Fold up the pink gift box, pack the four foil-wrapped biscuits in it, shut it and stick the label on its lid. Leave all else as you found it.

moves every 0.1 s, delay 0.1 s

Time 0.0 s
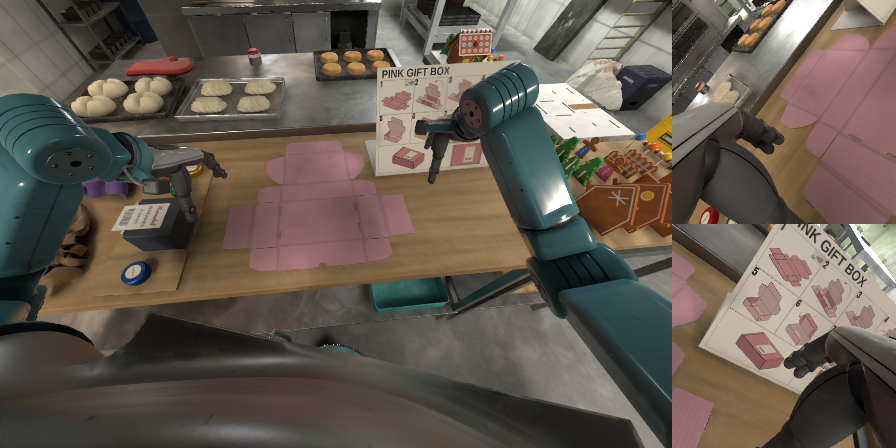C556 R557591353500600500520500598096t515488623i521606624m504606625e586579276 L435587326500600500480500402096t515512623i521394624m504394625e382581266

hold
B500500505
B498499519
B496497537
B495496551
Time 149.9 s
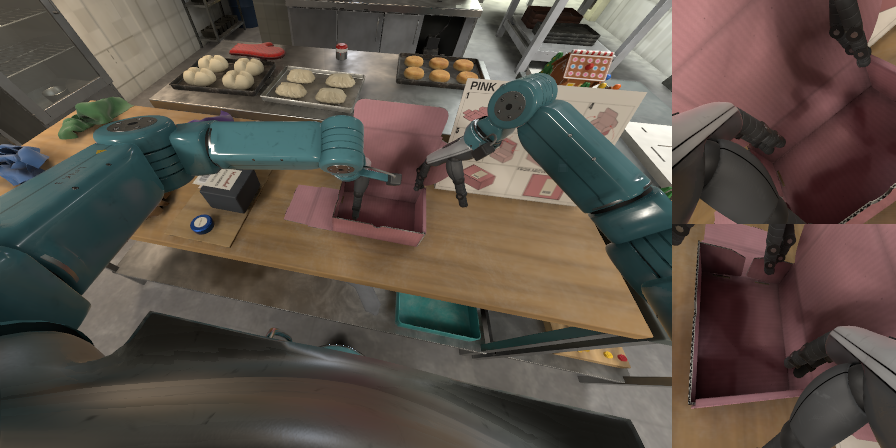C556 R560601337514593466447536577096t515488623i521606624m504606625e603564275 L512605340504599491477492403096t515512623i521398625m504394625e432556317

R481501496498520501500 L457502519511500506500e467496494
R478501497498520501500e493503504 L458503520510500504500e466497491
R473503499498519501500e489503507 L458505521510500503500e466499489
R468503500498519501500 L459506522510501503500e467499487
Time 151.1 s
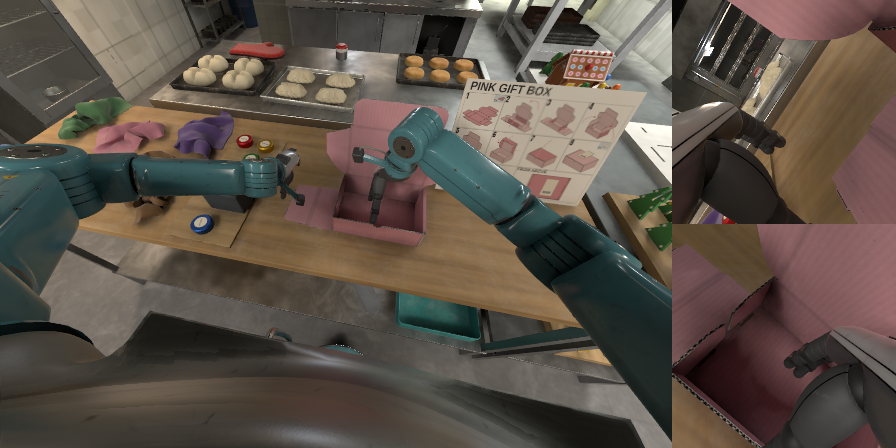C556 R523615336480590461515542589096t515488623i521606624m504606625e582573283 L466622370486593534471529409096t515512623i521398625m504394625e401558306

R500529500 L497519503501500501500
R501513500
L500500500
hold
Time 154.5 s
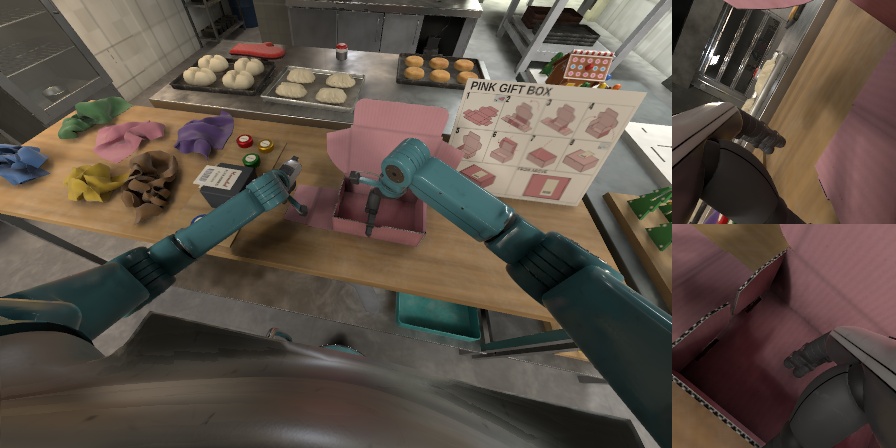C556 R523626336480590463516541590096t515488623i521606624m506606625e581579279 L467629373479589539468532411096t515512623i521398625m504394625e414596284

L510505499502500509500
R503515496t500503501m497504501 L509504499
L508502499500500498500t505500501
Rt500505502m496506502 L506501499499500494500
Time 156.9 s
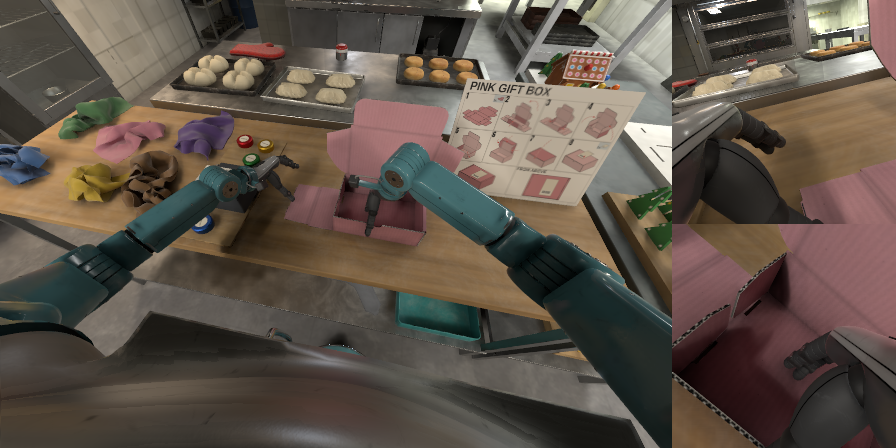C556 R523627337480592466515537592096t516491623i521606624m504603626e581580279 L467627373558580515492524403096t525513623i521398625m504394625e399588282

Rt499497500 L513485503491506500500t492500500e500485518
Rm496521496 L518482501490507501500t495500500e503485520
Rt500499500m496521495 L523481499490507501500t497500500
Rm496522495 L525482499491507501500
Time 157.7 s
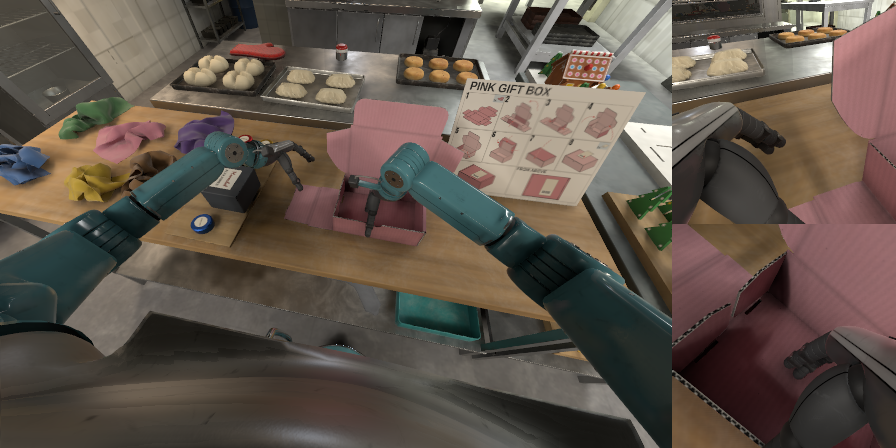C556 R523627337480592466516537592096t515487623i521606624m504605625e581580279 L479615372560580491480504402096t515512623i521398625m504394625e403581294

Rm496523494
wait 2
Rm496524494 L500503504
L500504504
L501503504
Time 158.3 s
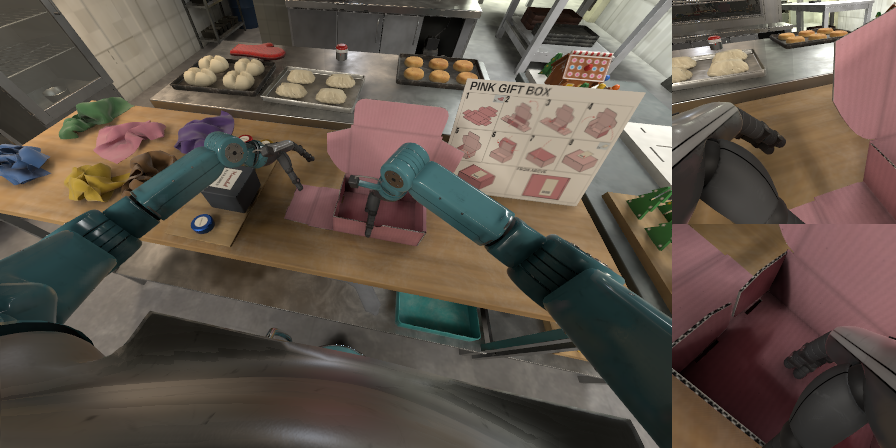C556 R523627337480592466516537592096t515487623i521606624m504605625e581580279 L478615372560579491480504402096t515512623i521398625m504394625e403581294

Rt500501500
hold
hold
hold
Rt500499500
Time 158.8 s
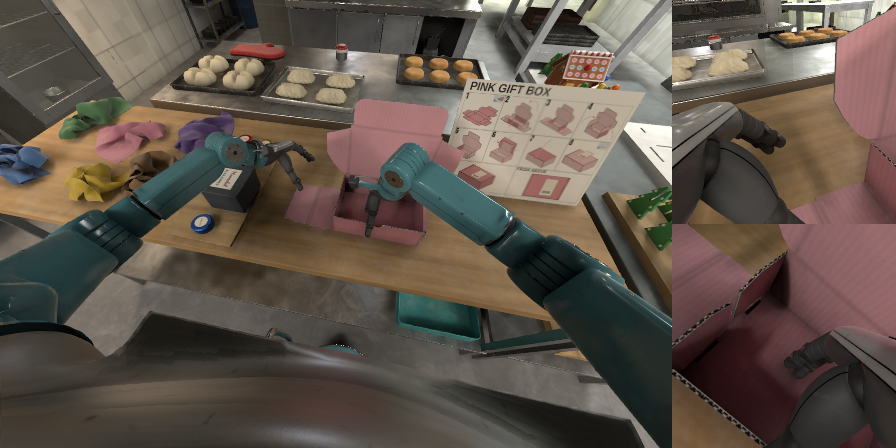C556 R523627337480592466516537592096t515488623i521606624m504605625e581580279 L479616372560579491480505402096t515512623i521398625m504394625e403581294

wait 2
Rm495525493 L500502502500500501500
L495502502504499506500
L490503503508498511500
L488503503510497514500
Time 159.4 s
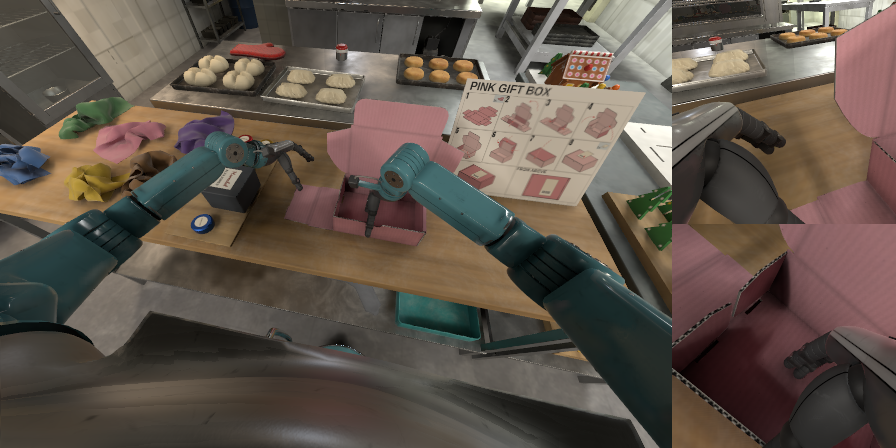C556 R523627337480592466516537592096t515487623i521606624m504605625e581580279 L478616373557582494480506402096t515512623i521398625m504394625e403581294

L488504503510497514500
L488504503510497514500
Rm496525493 L488505503510497514500
L490507503510497514500
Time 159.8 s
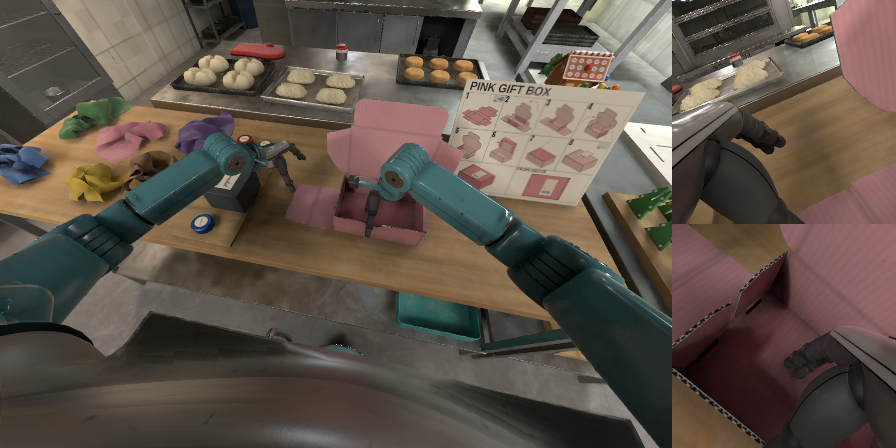C556 R523627337480592466516537592096t515487623i521606624m504605625e581580279 L471617374540591509482518403096t515512623i521398625m504394625e400581291

L492509502509498514500
L495512501509498515500
L497516501509498515500
L501520501509499515500
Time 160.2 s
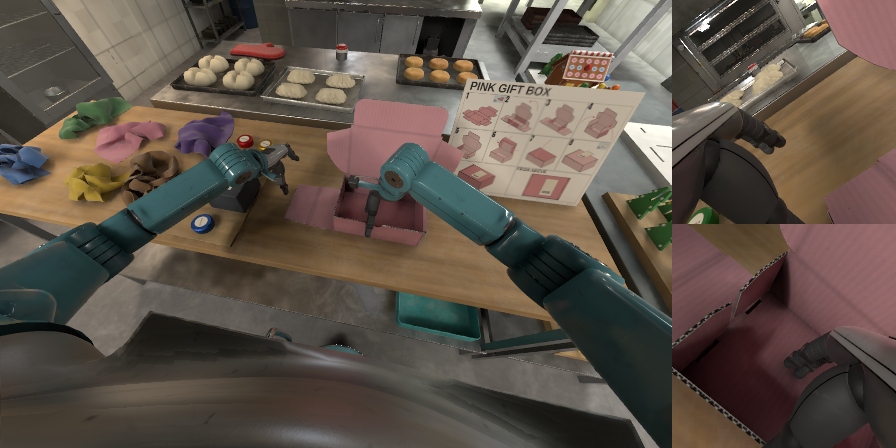C556 R523627337480592466516537592096t515487623i521606624m504605625e581580279 L467620374520595524481528406096t515512623i521398625m504394625e400584289

L503522500508500515500
L506519500505500511500
L507515500502500507500
L507510501500500501500
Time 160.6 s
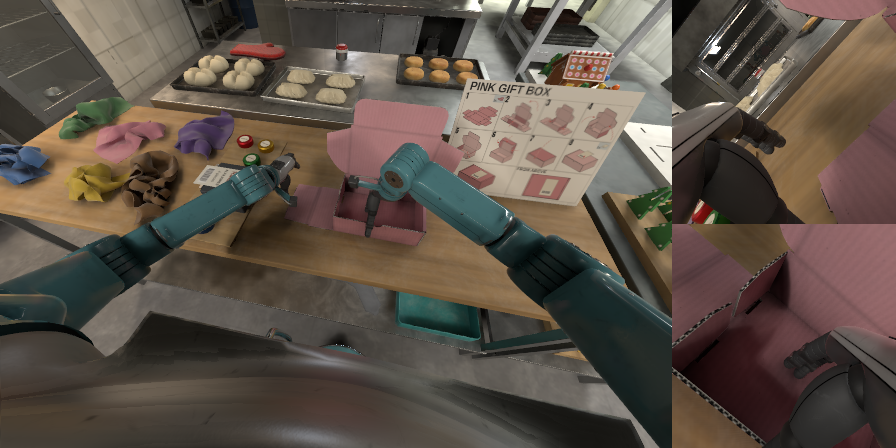C556 R523627337480592466516537592096t515487623i521606624m504605625e581580279 L467628374501594535476534409096t515512623i521398625m504394625e405590287

Rm497525493 L508507500499500497500
L507506500498500494500
L506506500498500491500t506499501
L502506502497500486500t508499501e492499495
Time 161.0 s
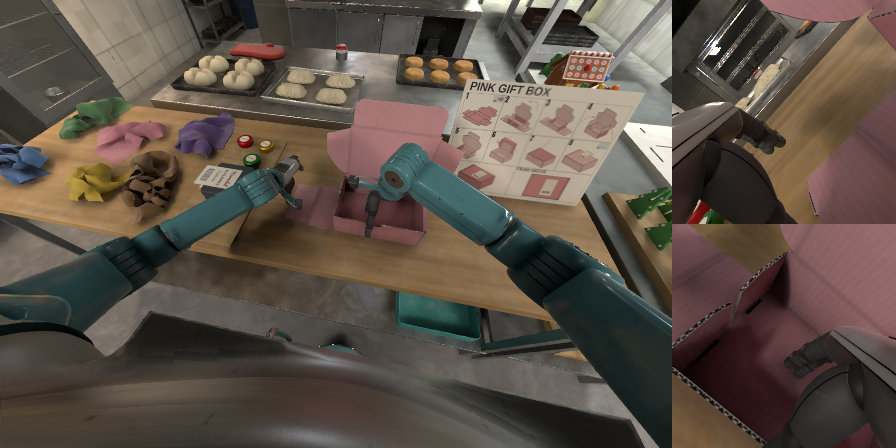C556 R523627337480592466516537592096t515487623i521606624m504606625e581580279 L469629374503594534476534409096t510513622i521398625m504394625e407591287

L498507502496500482500t509499501e489497494
L497507502496499480500t511499501e488498492
L497508502496499480500t512499501e490500491
L497508502496499481500t513499501
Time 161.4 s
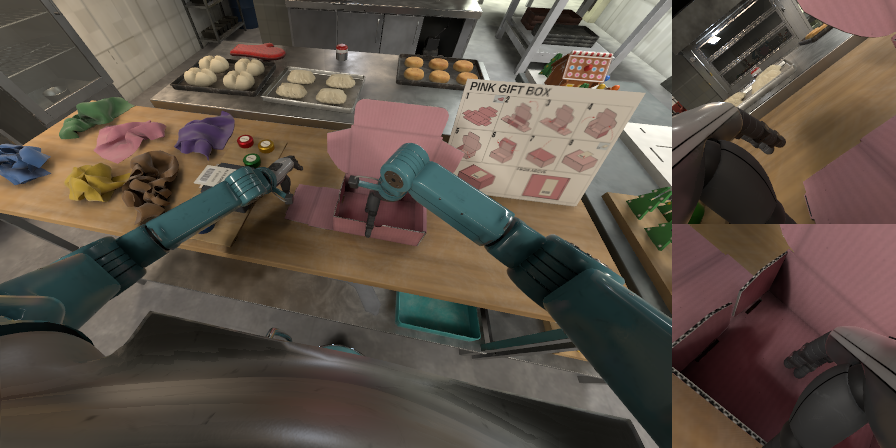C556 R523627337481592466516537592096t515487623i521606624m504606625e581580279 L469629374523593529483533407096t509513622i521398625m504394625e403589286

Rm496524494 L498508503496499481500t514499501
L499507503495500483500t514499501
L500505503494501484500t514499501
Rm497524494 L501503503496500484500
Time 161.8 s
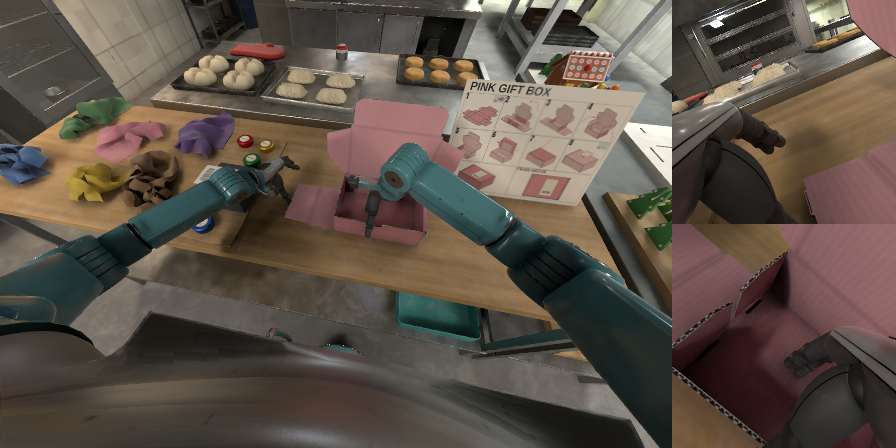C556 R523627337481592466516537592096t515487623i521606624m504606625e581580279 L467629374544587522490529405096t513512623i521398625m504394625e398585285

L501501503497499485500t513500500
L502500502498498490500
L504500503499498495500
Lt510500500
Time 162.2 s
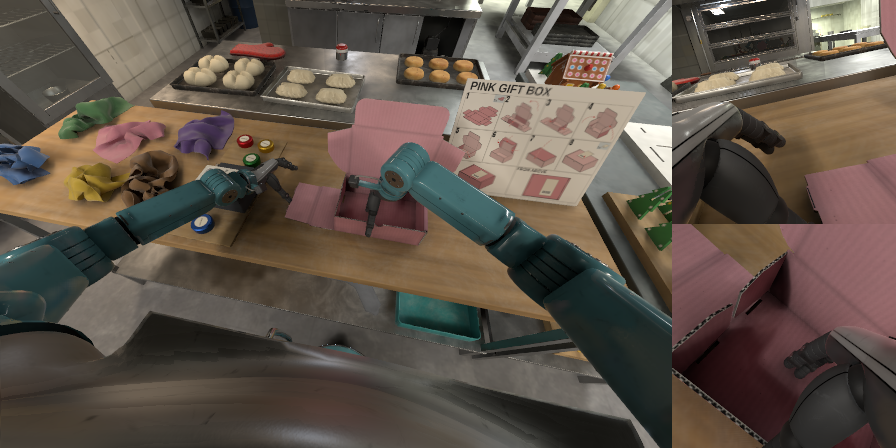C556 R523627337481592466516537592096t515487623i521606624m503606625e581580279 L466629374559579517493525404096t517512623i521398625m504394625e395581286

L505500502500499498500
Rm498524494
Rm499524494 L505501502t509500500
L507502503497500499500
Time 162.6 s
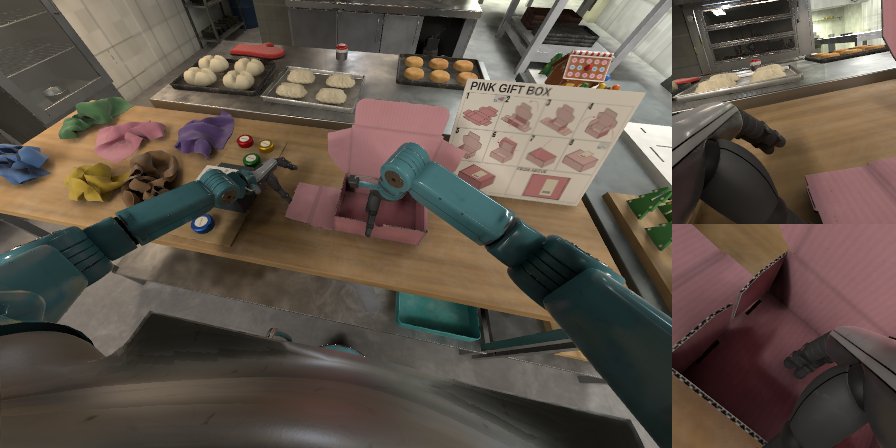C556 R523627337481592466516537592096t515487623i521606624m503606625e581580279 L466629374560578517494526404096t516512623i521398625m504394625e395581286

L509503504493504499500
L509504505489507499500
Rm499523494 L507504506488506498500
L506503506488505497500t511501500e510493514
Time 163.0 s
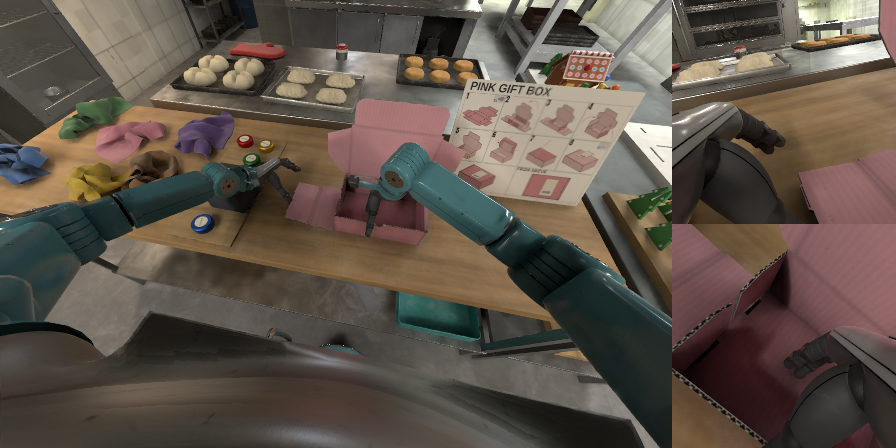C556 R523627337481592466517537591096t515487623i521606624m504606625e581580279 L467630374560580504486516402096t515512623i521398625m504394625e395574293

L506503505489505495500
Rm499523494 L507502504489506492500
L508500503489505489500t508500500
L509495502491504490500
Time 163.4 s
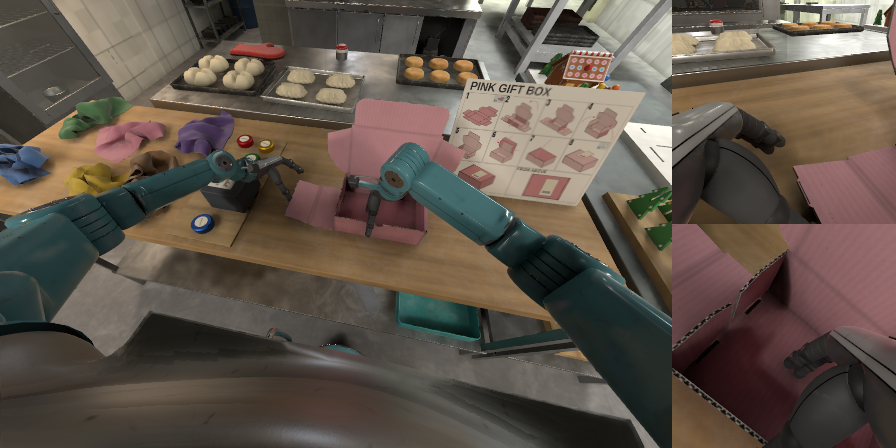C556 R523627337481592466517537591096t515487623i521606624m504607625e581580279 L469630375565575486477502403096t517513623i521397625m504394625e400574297

L511492501494505491500
L513485501t502499500
Rm499523494 L516479499499501499500t500499500
L519477498500500503500t498499500
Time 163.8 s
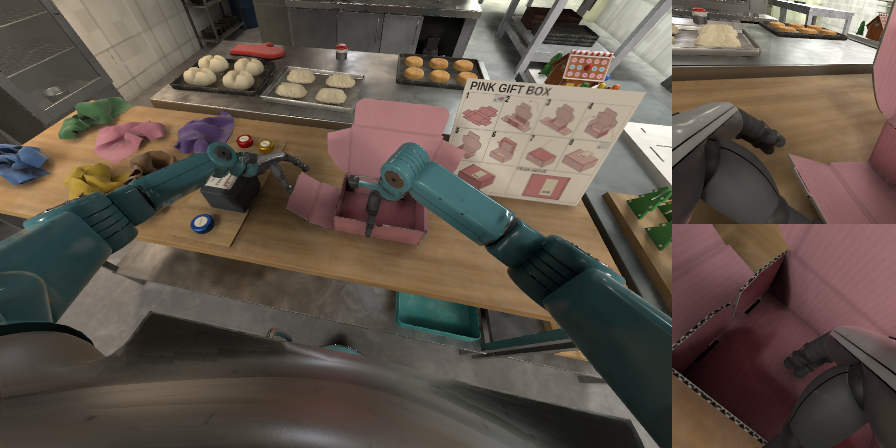C556 R523627337481592466517537591096t515487623i521606624m504606625e581580279 L473624374571567478473497404096t522513623i521397625m504394625e403575299

L522479497500499506500t498499500
L517486498t498499500
L508495501500500502500t499499500
L502501502
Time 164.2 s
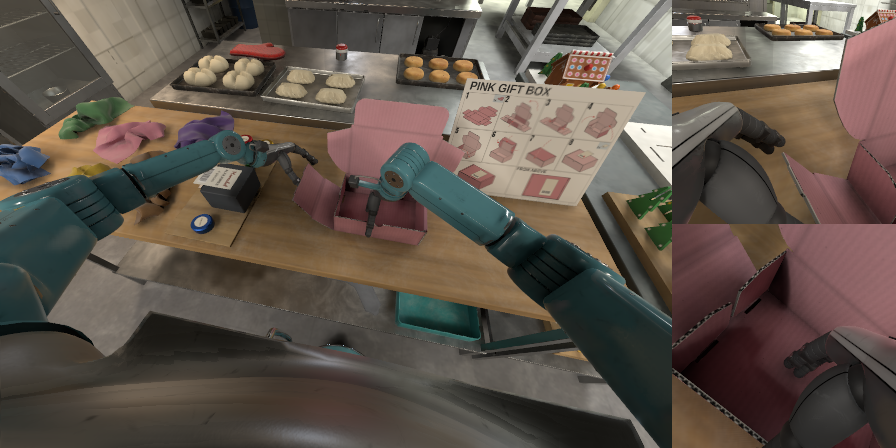C556 R523627337481592466517537591096t515487623i521606624m505606625e581580279 L480617372567571479473496404096t518512623i521397625m504394625e401569301

Lt500500499
Lt502499500
Rm498522494
Lt500498500
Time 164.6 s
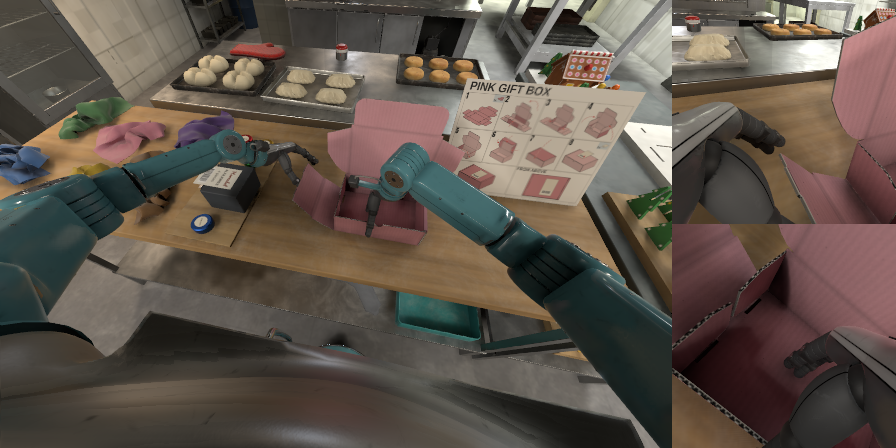C556 R523627337481592466517537591096t515487623i521606624m504606625e581580279 L480617372566572479473496404096t517512622i521397625m504394625e401569301

Lt500496500
Rm498522495 Lt503496500
Lt501497501
hold
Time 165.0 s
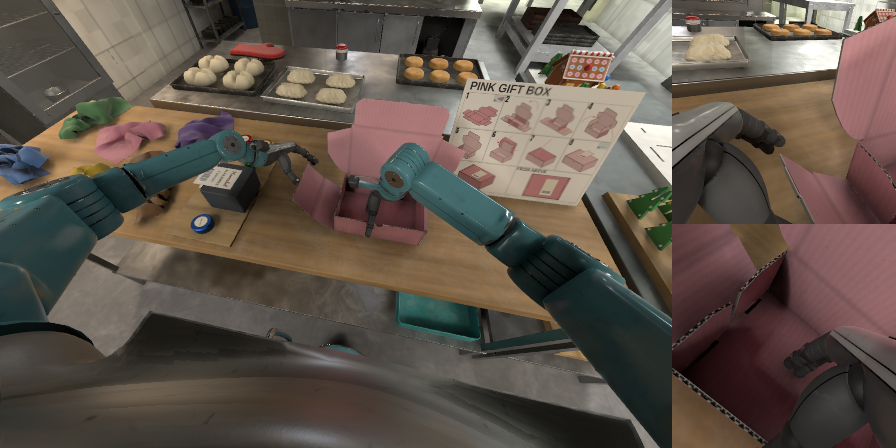C556 R523627337481592466517537591096t515487623i521606624m504606625e581580279 L480617372566572479473497404096t517510622i521397625m504394625e401569301

Lt498498500
Lt503499500
hold
Rm498521495 Lt500499500
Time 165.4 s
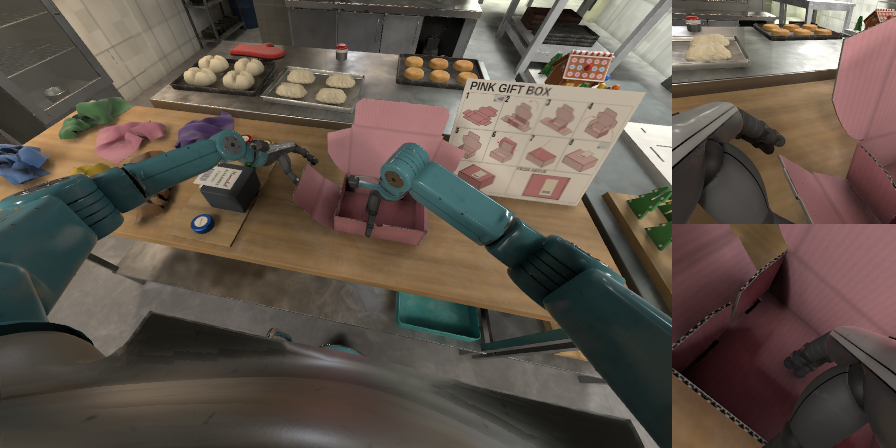C556 R523627337481592466517537591096t515487623i521606624m504606625e581580279 L480617372566572479473497404096t516509622i521397625m504394625e401569301

hold
Lt503499500
hold
Rm498521496
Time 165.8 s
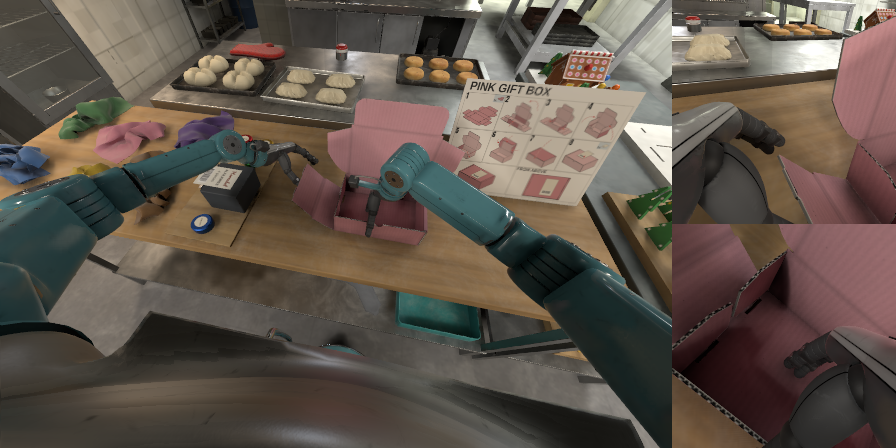C556 R523627337481592466517537591096t515487623i521606624m504606625e581580279 L480617372566572479473497404096t516508622i521397625m504394625e401569301

hold
Lt500499501
Lt497499500
Lt502499500
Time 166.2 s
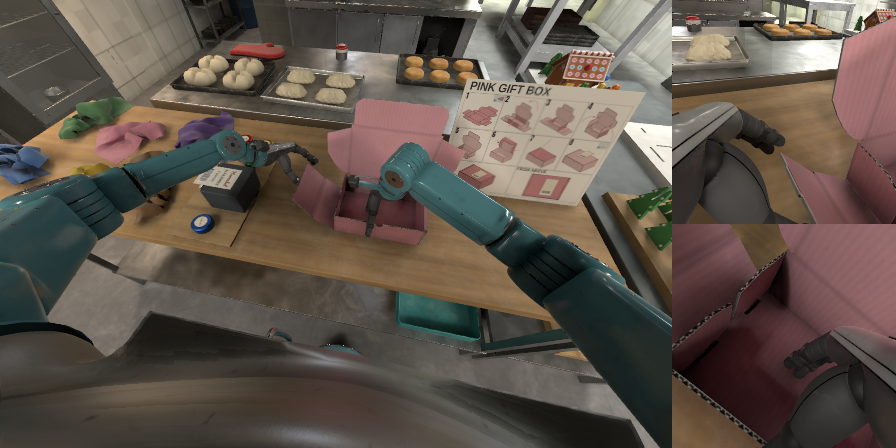C556 R523627337481592467517537592096t515487623i521606624m504606625e581580279 L480617372566572479473497404096t517509622i521397625m504394625e401569301

Lt503499500
Rm499521495 Lt500499500
hold
L501501502500498500500t503500500
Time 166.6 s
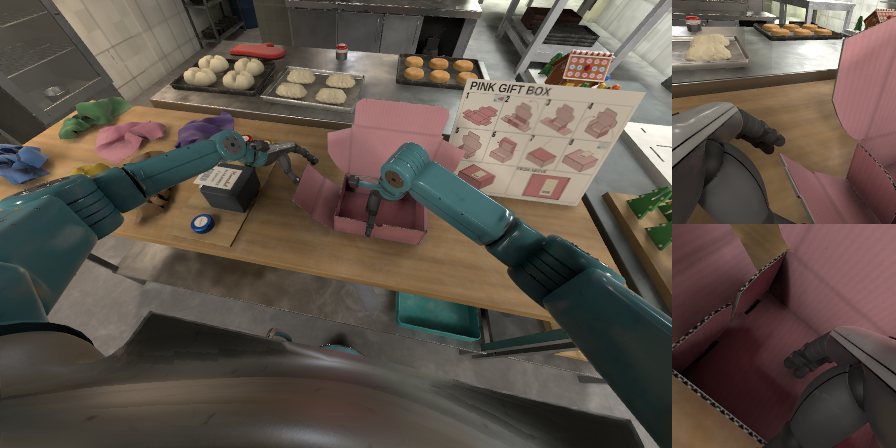C556 R523627337481592467517537592096t515487623i521606624m504606625e581580279 L480617372566572479473497404096t516508622i521396625m504394625e401569301

L500499500499493500500t504500500e492490499
L499497498498490500500t502499500
Rm498522495 L499496496498489499500t502499501
L502495491499490499500
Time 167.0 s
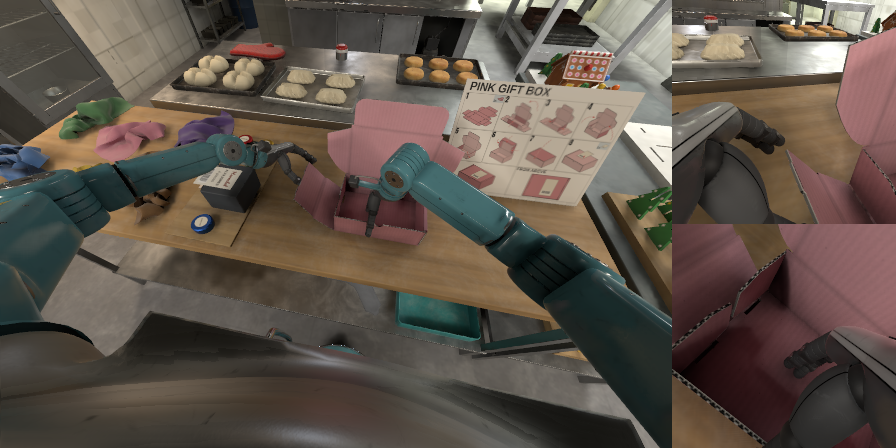C556 R523627337481592466517537592096t515487623i521606624m504606625e581580279 L480615371568571485483496402096t517507622i521396625m504394625e398566301

L506491481501493500500t498500500
L511490477499495500500t502501500
L514493483493496497500
L516498490487497495500
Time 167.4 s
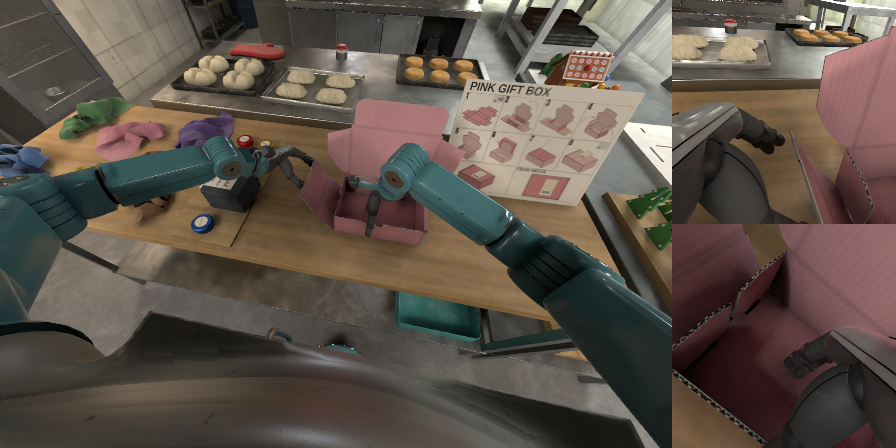C556 R523627337481592467517537592096t515487623i521606624m504606625e581580279 L483611363570571491493495400096t516507623i521396625m504394625e393564298

L518502493485497494500t501501500
L519504495485495493500t500501500
Rm499522494 L520507496485494493500t502501500
L521510496486494492500t502500500
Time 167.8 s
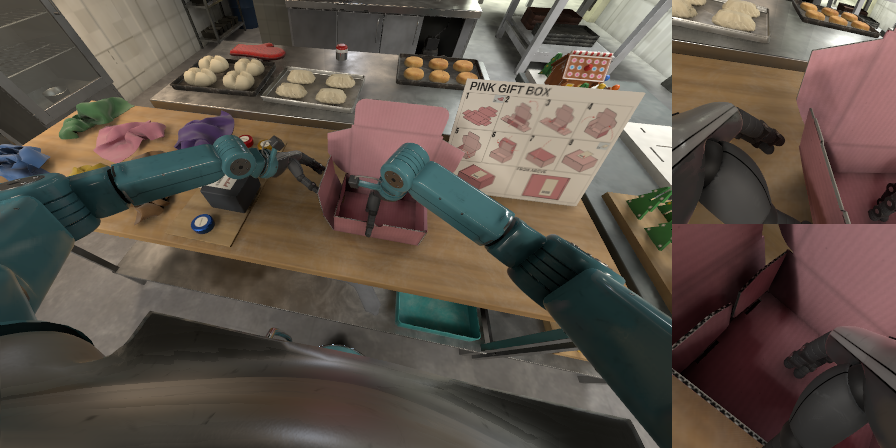C556 R523627337481592467517537592096t515487623i521606624m504606625e581580279 L490611359577561482497475403096t517508623i521396625m504394625e396565299

L522512496486493491500t500500499
L520513497487492491500t500499500
L517511498489492492500t499499500
L514510499492491495500t497499500
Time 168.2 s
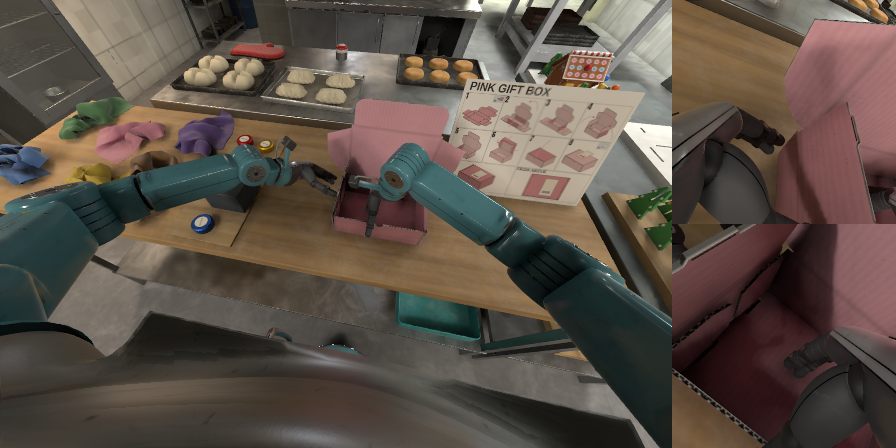C556 R523627337481592466517537592096t515487623i521606624m504606625e581580279 L499615356586546479502456410096t518509622i521396625m504394625e401571300

L513508499498490498500t502499500
L513508497504490499500t503498501
Rm499522495 L511509497510490499500t499497501e506524486
R503514496493501502500 L510510497513491499500e506528482
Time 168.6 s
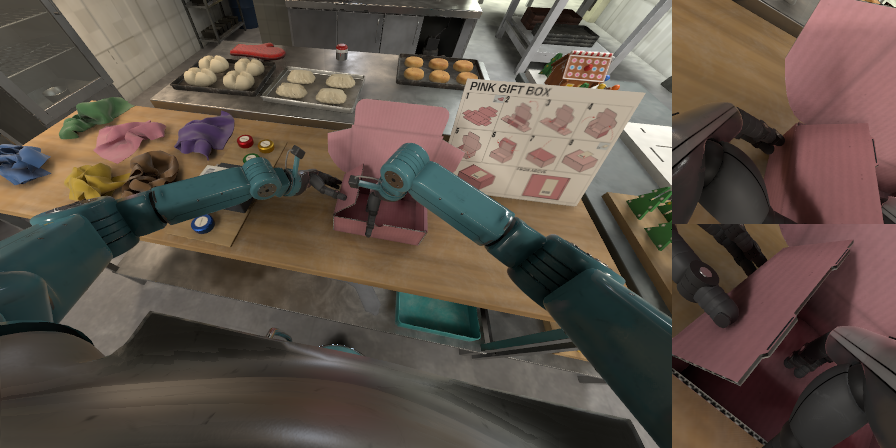C556 R523627337481592466517537591096t515487623i521606624m504606625e581580279 L504618355590543491512455411096t517511622i521396625m504394625e404577298

R502509494492503503500 L508510497516494500500t502498501
R503505494495504502500m498520495 L505508497514497501500t502498500
R504502498502503500500 L504505498t500498500
R505499502509503499500m498513496 L503503500503500500500t497499500i501498499
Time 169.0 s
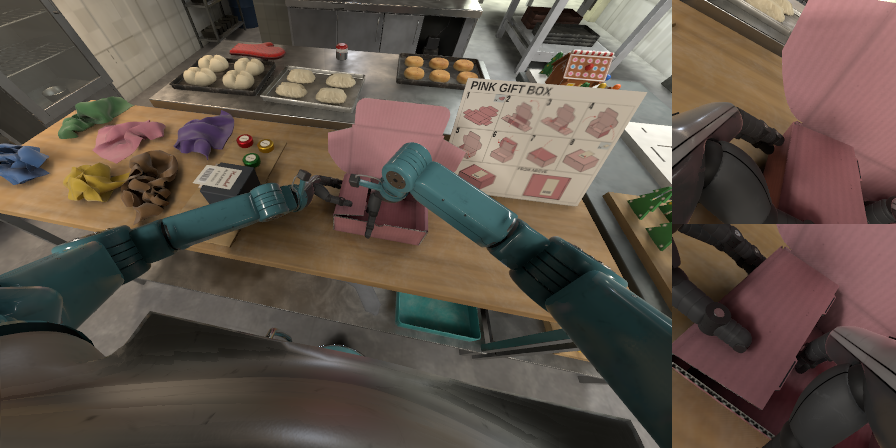C556 R523626335479592467520537591096t515487623i521606624m505616624e582580278 L506620354590542505518472406096t521508622i521395624m504394625e406586290

R503495503513502498500m499503499e511500494 Lt499500501
R502492503515502498500m501487504 Lt498499500
R503491503516502498500m501482504
R503491502516502498500m501485503 Li500496499
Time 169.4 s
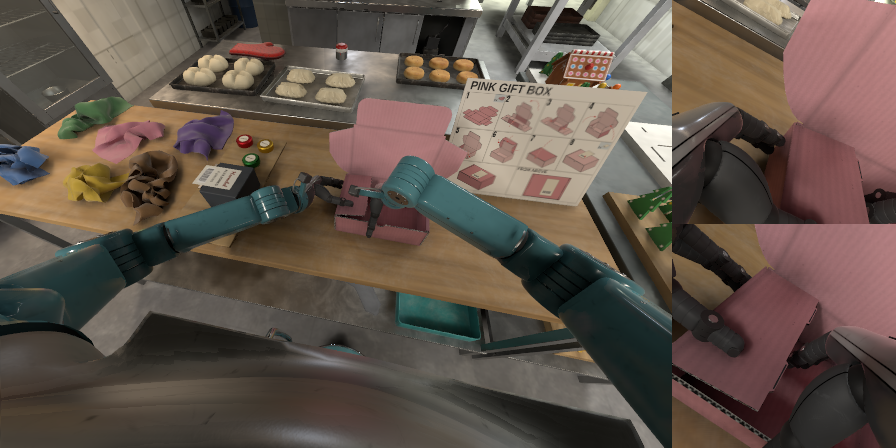C556 R525624337481597487524517596096t515487623i521606624m503618623e586581275 L506620354591542506518473405096t522509622i521397625m504394625e406588289

R502491501517502497500 Li500495499
R501491500519502497500m500497501 Lt496499501
R500491498520501497500 Lt493498501i500499500
R499491497519499498500 Lt497499501i500501500
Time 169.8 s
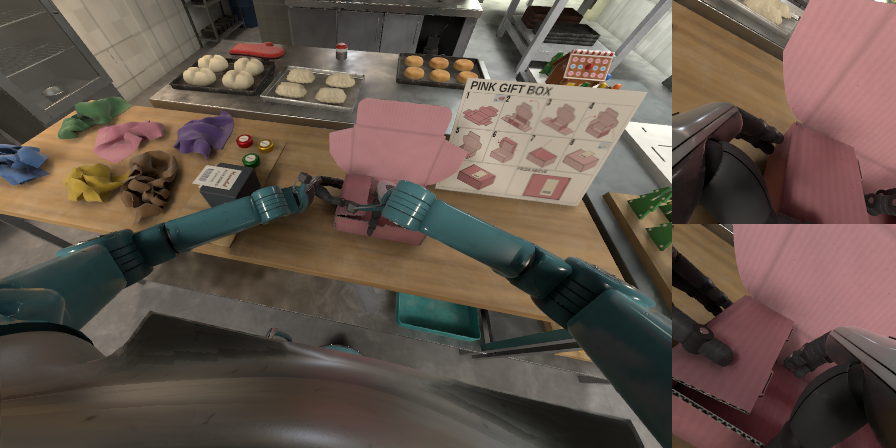C556 R526619338485598514527491596096t515488623i521606624m504607625e590583271 L506620354591542505518473405096t522509622i521393624m504394625e406588289

R498492497519497498500 Lt497499500
R497493497517495498500e510503490 Lt496499500
R497496498513494499500
R497497499509493500500 Lt494499500
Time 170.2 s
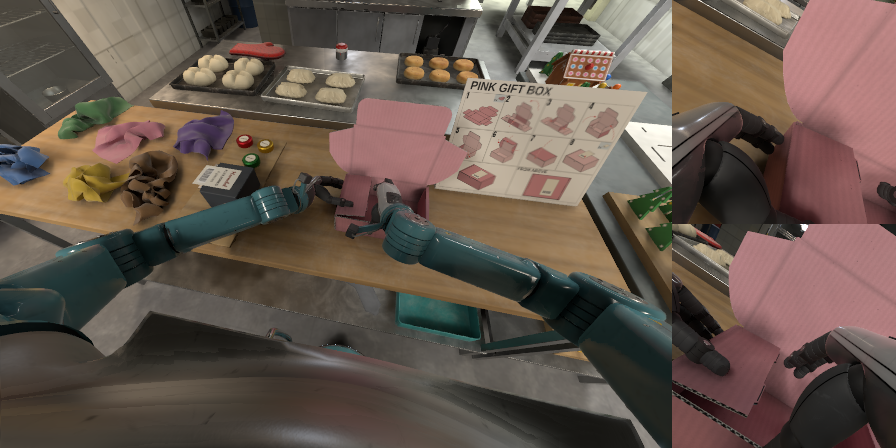C556 R525616337487592538521465591096t515488623i521606624m504606626e593586266 L506620354591542505518473405096t521509622i521394624m504394625e406588289

R496498499508493500500
R495498500507491501500 Lt500500501
R492500500504486501500 Lt500500501
R492500501502485501500
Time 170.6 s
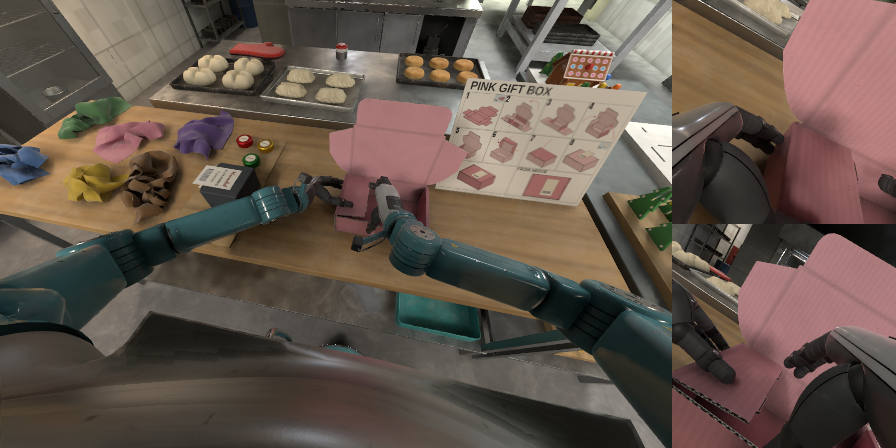C556 R523615338481587546510455589096t515488623i521606624m504606626e596586264 L506620354591542506518473405096t521509622i521394624m504394625e406588289

R496500501500491501500 Lt496499500
Lt498499500
Lt497499500
R500500500
Lt497499500
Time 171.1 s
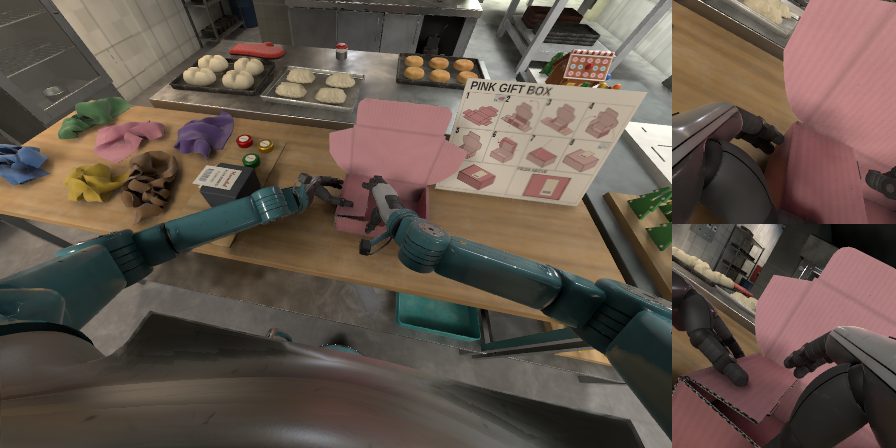C556 R521614338475587544500455589096t515488623i521606624m504606626e599584263 L506620354591542505518473405096t522509622i521394624m504394625e406588289

hold
Lt495499501
Lt498499501
Lt497499500
Lt496499500
L500501500t498499500
hold
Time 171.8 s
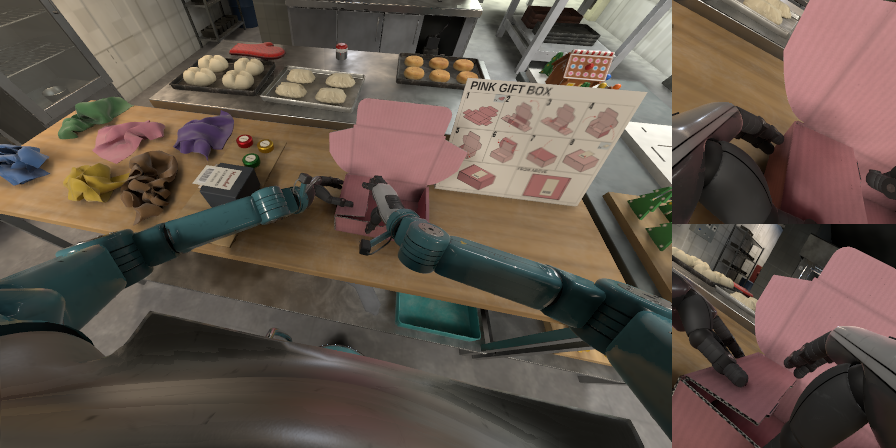C556 R521614338475587544500455589096t515488623i521606624m504606626e599584263 L506620354591542505518473405096t522509622i521394624m504394625e406588289

Lt497499501
Lt495499501
Lt498499500
Lt498499500
Lt496499500
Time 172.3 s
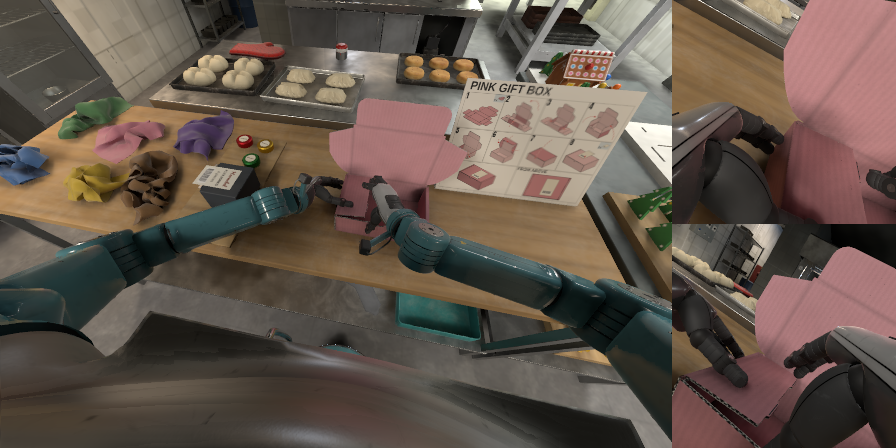C556 R521614338475587544500455589096t515488623i521606624m504606626e599584263 L506621354591542505518473405096t522509622i521394624m504394625e406588289

Lt497499500
hold
Lt495499501
Lt498499501
Lt497499501
Lt496499500
